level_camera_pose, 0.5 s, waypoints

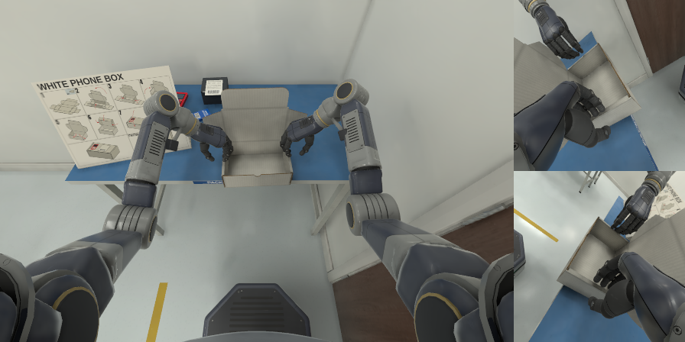R 130 540 452, 0 100 0, -100 0 -1, 26, tips 15 27 124, 21 68 126, 4 68 125, -13 68 122, -28 70 109. L -130 554 440, 1 100 1, -100 1 -8, 25, tips 15 -27 124, 21 -67 125, 4 -66 124, -13 -68 122, -28 -70 109. Base. Head 0 55. Camera 1445, 0 82 57, 100 0 0
R533635363500600500400500499026t500500500i500500500m500500500r500500500l500500500 L467638360501600501400501492025t500500500i500500500m500500500r500500500l500500500 B500500500 E500500

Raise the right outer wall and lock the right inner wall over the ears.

L467644360500600500400500492027i500499501m500498502
